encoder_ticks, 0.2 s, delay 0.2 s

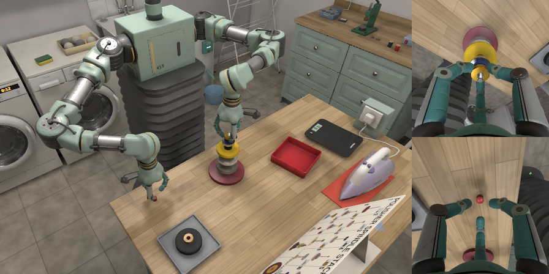R joints 68 57 -84 111 -136 99 63, 436 -301 53, 0 0 -100, -78 63 0, 37, tips 0 -27 147, 23 13 147, -23 13 146. L joints 96 14 -93 92 -118 106 21, 494 4 208, 0 0 -100, 92 -40 0, 28, tips 0 21 146, 20 -10 146, -19 -11 146. Torso joints 475. Base. Camera 1085 -547 941, -59 44 -68, 60 80 0
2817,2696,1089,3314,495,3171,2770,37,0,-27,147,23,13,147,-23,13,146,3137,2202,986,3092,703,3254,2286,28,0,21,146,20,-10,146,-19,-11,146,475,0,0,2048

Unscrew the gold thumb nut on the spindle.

2818,2696,1089,3314,495,3171,2770,38,0,-27,147,23,13,146,-23,14,146,3082,2202,1070,3094,597,3357,2941,13,0,-2,133,-11,5,125,10,7,125,475,0,0,2048
